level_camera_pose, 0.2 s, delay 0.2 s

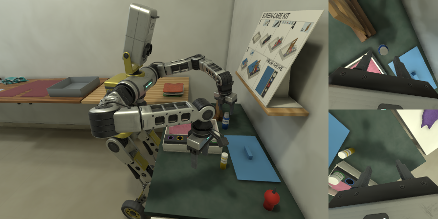R 105 469 453, 0 100 1, -64 1 -77, 68. L 324 487 827, 21 97 16, 61 0 -79, 60. Base. Camera 619, -3 49 87, 100 6 0
R526617363500600501436501423068 L581622457521597516561500421060 B500500500

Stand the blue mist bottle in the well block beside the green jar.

L582626457521597516561500421060
